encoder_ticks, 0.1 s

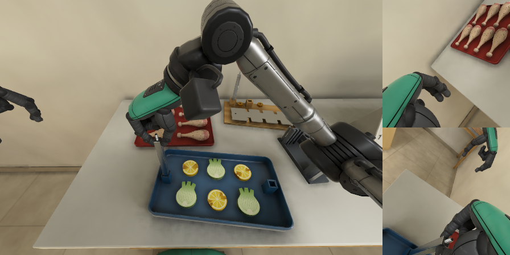R joints 77 19 -50 120 79 -90 5, 353 72 202, 2 1 -100, 10 100 1, 2, tips 15 34 124, 16 58 125, 7 45 63, -10 43 55, -22 42 51. L joints 81 114 -56 123 111 -62 -9, 392 408 204, 1 0 -100, -94 34 -1, 64, tips 15 -7 124, 24 -86 126, 6 -86 126, -10 -40 66, -21 -39 59. Torso joints 198. Base. Head 0 34. Camera 167 0 427, 71 0 -71, 0 -100 0
2925,2268,1481,3418,2952,1019,2100,2,15,34,124,16,58,125,7,45,63,-10,43,55,-22,42,51,2966,3349,1411,3444,3311,1346,1943,64,15,-7,124,24,-86,126,6,-86,126,-10,-40,66,-21,-39,59,198,0,0,2048,2049,2440

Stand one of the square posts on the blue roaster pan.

2917,2273,1475,3424,2943,1026,2097,0,17,50,119,19,43,119,7,45,63,-10,43,56,-21,42,51,2966,3349,1411,3444,3311,1346,1943,64,15,-8,124,24,-86,126,6,-86,126,-10,-40,66,-21,-39,59,198,0,0,2048,2048,2440
